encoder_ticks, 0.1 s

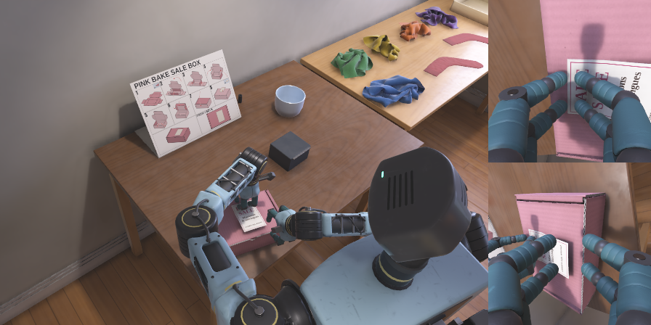R joints 34 20 -70 123 6 -105 -105, 407 -24 137, 58 -3 -82, -82 5 -58, 26, tips 18 -21 131, 19 21 130, -19 21 131, -19 -21 131. L joints 75 9 -91 64 71 -76 54, 555 16 98, 14 0 -99, -99 6 -14, 7, tips 19 13 132, 19 -10 131, -19 -10 131, -19 14 132. Torso joints 733. Base. Camera -99 393 1093, 59 -33 -73, -42 -90 7
2436,2277,1256,3447,2112,854,851,26,18,-21,131,19,21,130,-19,21,131,-19,-21,131,2902,2146,1015,2773,2861,1178,2664,7,19,13,132,19,-10,131,-19,-10,131,-19,14,132,733,0,0,2048

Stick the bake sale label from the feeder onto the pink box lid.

2410,2439,1325,3578,2176,874,829,26,18,-21,131,19,21,131,-19,21,131,-19,-21,131,2893,2175,1010,2836,2846,1182,2701,6,19,13,132,19,-10,132,-19,-10,131,-19,12,132,733,0,0,2048
